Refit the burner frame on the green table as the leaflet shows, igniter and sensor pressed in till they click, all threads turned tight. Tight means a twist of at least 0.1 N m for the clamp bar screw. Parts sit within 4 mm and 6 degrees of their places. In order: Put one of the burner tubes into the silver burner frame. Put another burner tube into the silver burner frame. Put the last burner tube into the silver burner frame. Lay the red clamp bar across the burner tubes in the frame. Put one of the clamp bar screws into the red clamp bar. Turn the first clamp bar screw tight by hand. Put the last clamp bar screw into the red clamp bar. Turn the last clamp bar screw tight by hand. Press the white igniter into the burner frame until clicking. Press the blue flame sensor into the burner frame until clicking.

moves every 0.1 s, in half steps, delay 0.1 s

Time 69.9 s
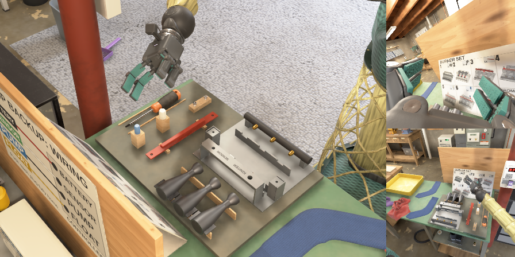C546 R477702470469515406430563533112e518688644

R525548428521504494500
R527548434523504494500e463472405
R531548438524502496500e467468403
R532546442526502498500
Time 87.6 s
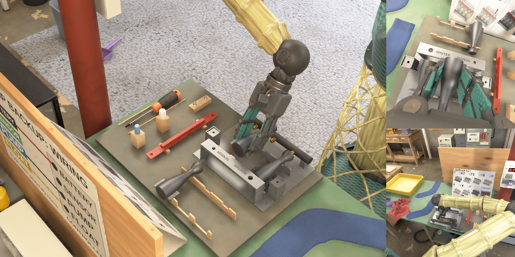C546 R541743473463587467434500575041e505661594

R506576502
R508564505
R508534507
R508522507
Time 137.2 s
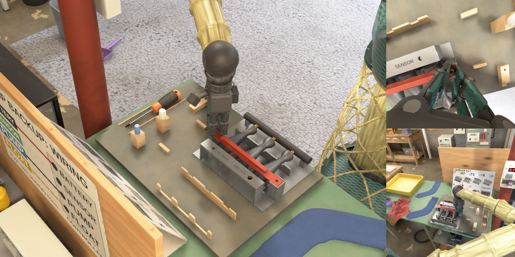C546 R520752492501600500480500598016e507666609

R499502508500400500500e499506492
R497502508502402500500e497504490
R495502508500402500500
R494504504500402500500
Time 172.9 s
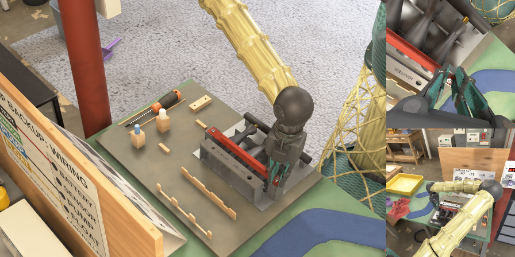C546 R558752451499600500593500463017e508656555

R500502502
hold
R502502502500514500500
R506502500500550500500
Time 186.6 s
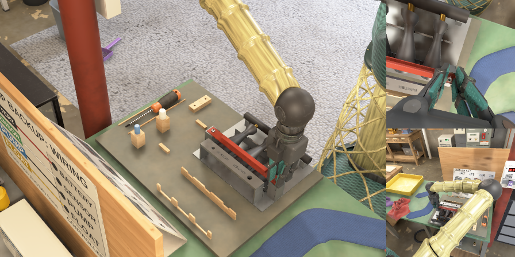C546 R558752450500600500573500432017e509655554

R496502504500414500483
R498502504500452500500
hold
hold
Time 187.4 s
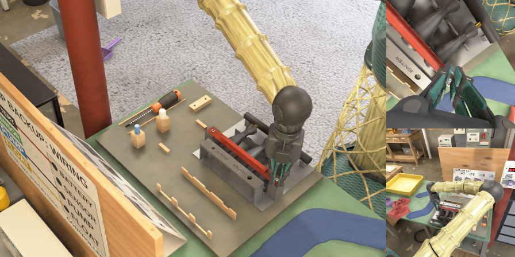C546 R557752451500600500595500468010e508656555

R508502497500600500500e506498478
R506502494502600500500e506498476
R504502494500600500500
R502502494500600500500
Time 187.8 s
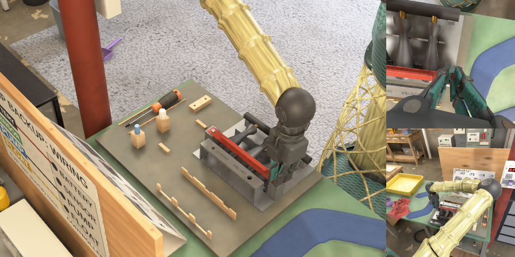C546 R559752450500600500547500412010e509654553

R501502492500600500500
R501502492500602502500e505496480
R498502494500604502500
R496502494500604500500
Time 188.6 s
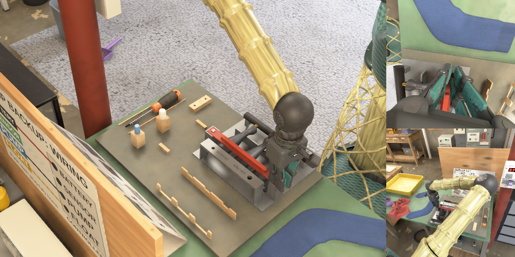C546 R558752446501600501412501453009e512648549

R492502501500602502500
R492502503500602502500
R494502504500586502500
R498502502500546502500
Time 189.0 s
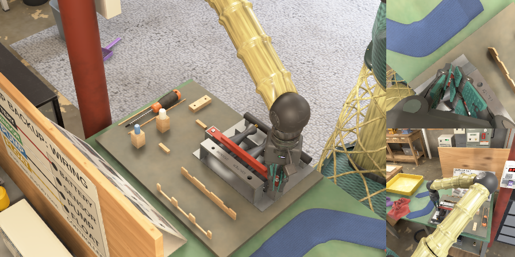C546 R556752446501600500405501530009e513644548

R500502502
hold
R500502502500500500500
R500502502500500500510
R500502500500496500508
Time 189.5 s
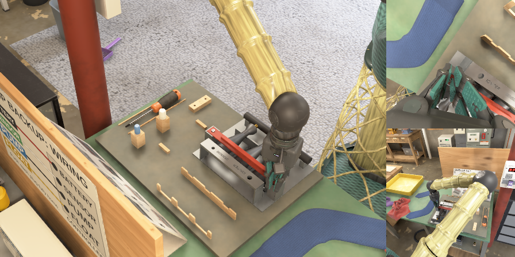C546 R555752446501600500413500549009e514643548

R502502500500478500500
R508502499498440500500
R510502499500410500500
R510502501500398500500e493528491
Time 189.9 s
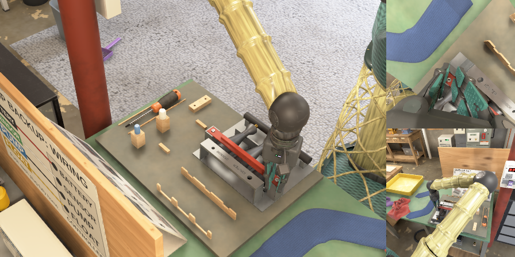C546 R556752446501600500404501529017e513644548

R510502501500396498500
R510502505500398500500
R510502505498398500500
R510502507500398498500
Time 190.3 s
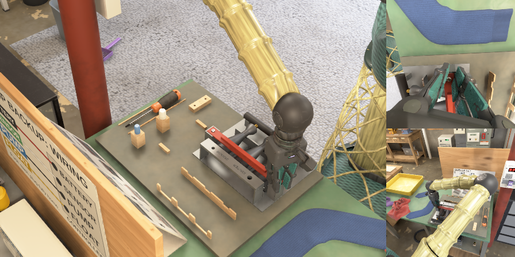C546 R557752446500600501412500453018e512648548

R507502509500398498500
R505502508500398500500e492524501
R505502508500398500500
R503502510500398500500
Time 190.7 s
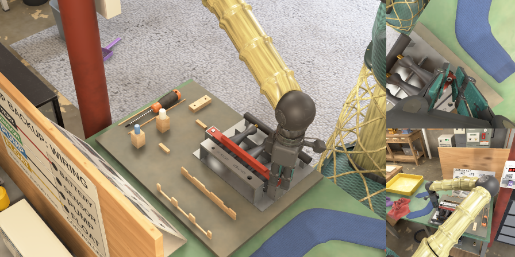C546 R559752448500600501472500404018e511651550

R501502510500398500500
R499502510500398500500
R497502508500400500500
R497502508502402500500e494522500
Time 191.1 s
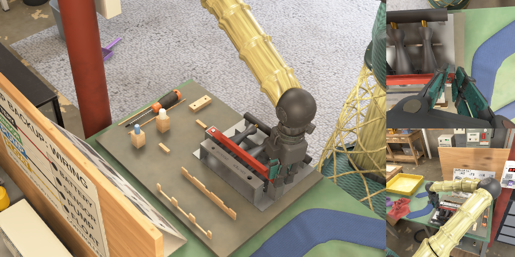C546 R559752450499600500548500412018e509653553

R495502508502402500500
R496502506500402498500
R496502506500426500482
R498502504500466500500
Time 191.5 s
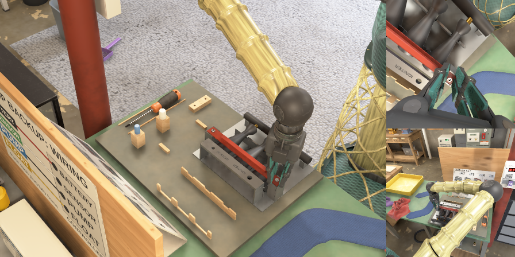C546 R557752451500600500595500469018e508656555

R500502502500492500500
hold
R504502500500522500500
R506502498500564500500
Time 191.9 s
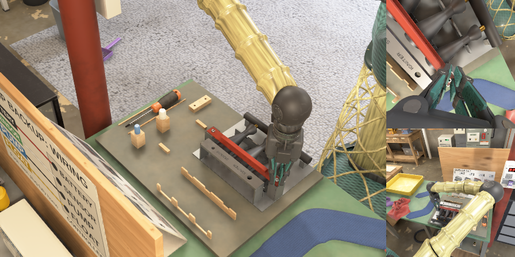C546 R557752451500600500599500484010e508657556

R508502497500590500500
R508502497500598502500e506498478
R506502494500598502500
R504502494500598500500
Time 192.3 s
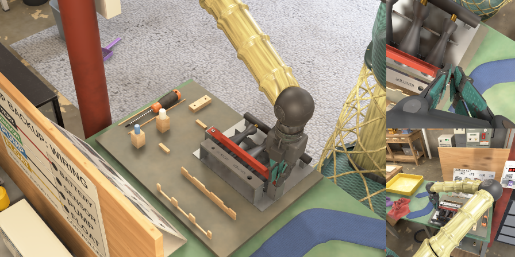C546 R558752450499600500572501431010e509655554

R505502492500598500500
R503502492500600500500
R501502492500602500500e505496480
R498502494500604502500e505498482
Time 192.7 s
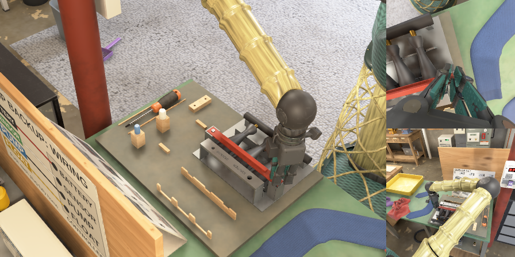C546 R559752449500600501505501400009e510652551

R496502494500604502500
R496502494500602500500
R494502496500602502500
R494502498500602502500
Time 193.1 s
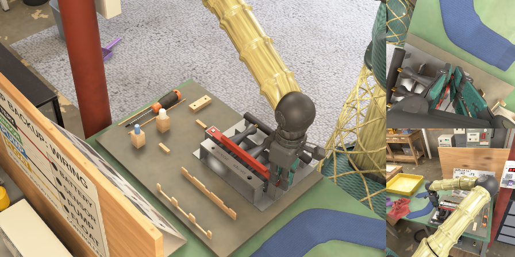C546 R558752447501600501432501427009e511649549

R492502499500602502500
R492502501500604502500e505494488
R492502503500604502500e503496492
R492502503500602502500
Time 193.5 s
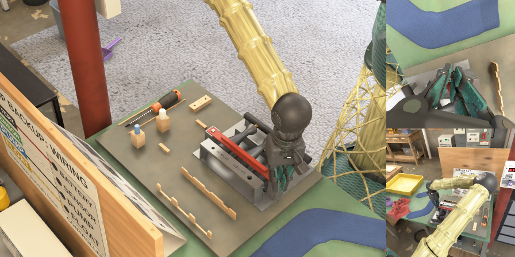C546 R557752446501600501400501497009e513646548

R496502504500574502500
R498502504500532502500
hold
hold
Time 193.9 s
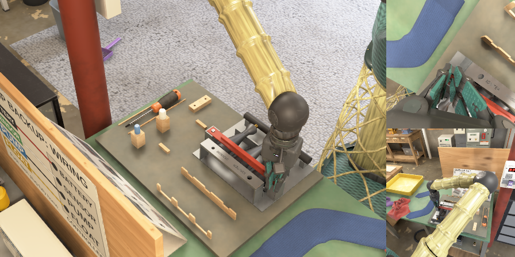C546 R555752446501600500413501549009e513644549

R502502502500496500510
R502502502500488500508
R506502500500452500500
R508502499500416500500
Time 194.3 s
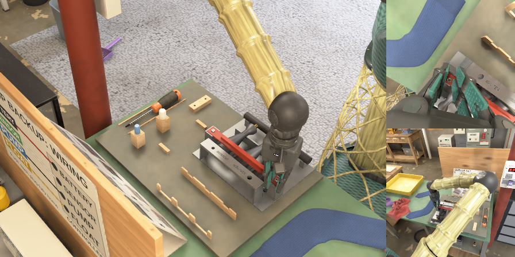C546 R555752446501600500411501545018e513644549

R510502499500400500500
R510502501500396500500
R510502503500398500500
R510502505500398500500e492528493
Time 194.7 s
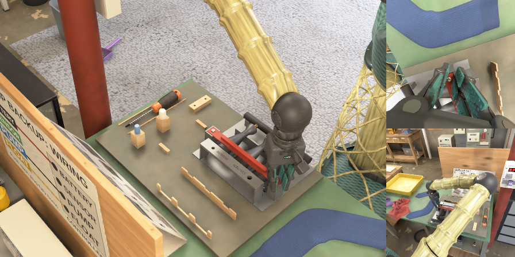C546 R557752446500600501403501476017e513646548

R510502507500398500500
R507502509500398498500
R507502509500398498500
R505502508500398500500
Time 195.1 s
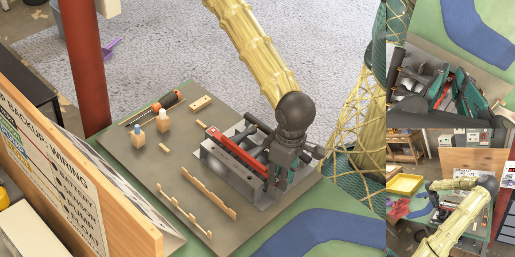C546 R558752447500600501448501414017e511650550

R503502508500398500500
R503502508500398498500e494524502
R501502510500398498500e494522504
R497502510500400500500e494522502
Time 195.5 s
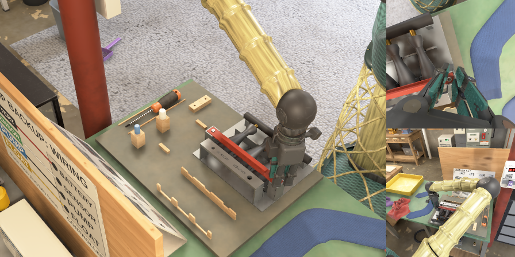C546 R559752449500600500524500403017e510653552

R497502508500402500500
R495502508500402500500
R496502506500402500500
R496502506500414500483
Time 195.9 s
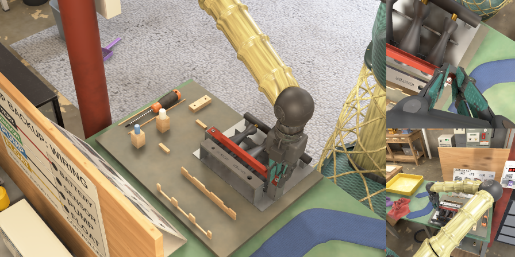C546 R558752450499600500585500447017e508656555

R496502502500452500500
hold
hold
R502502500500514502500
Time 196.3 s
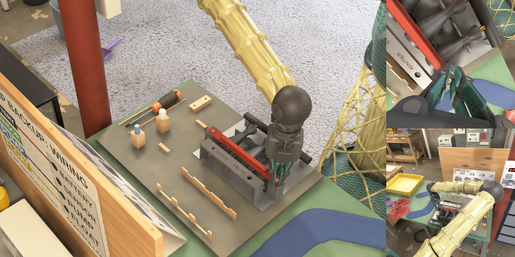C546 R557752451500600500599500484009e508657556

R504502498500550502500
R508502499500584500500e505498480
R508502497500598500500e503502482
R506502494500600500500
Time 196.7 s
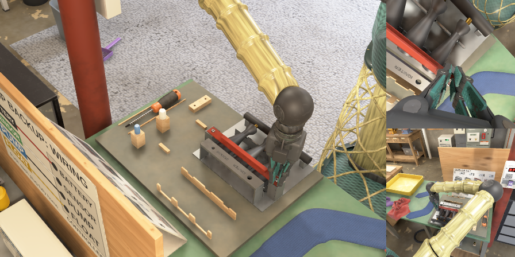C546 R558752451499600500587501451009e508655554

R504502494500598500500
R505502492500598500500
R503502492500600500500
R501502492500602502500
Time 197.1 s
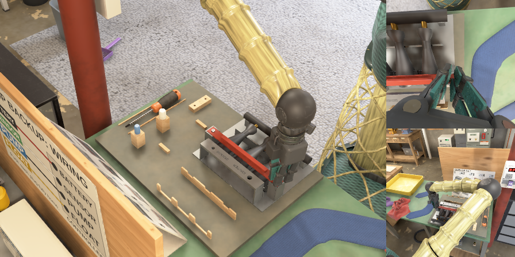C546 R559752449500600501530501404009e510653552

R499502492500602502500e505496480
R496502494500602502500e505498482
R494502494500604500500
R494502496500604502500
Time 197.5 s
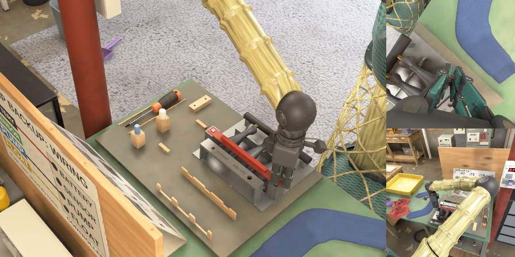C546 R559752447500600501453501411009e511651550

R492502497500602502500
R492502499500602502500
R492502499500604502500e505494488
R492502501500604502500e505494490
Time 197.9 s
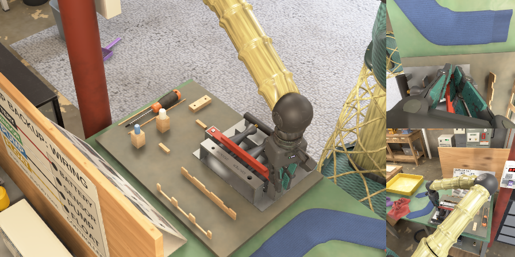C546 R557752446501600501404501471009e512647549

R492502503500602502500e507490488
R494502506500586502500e507490488
R498502504500546502500
hold
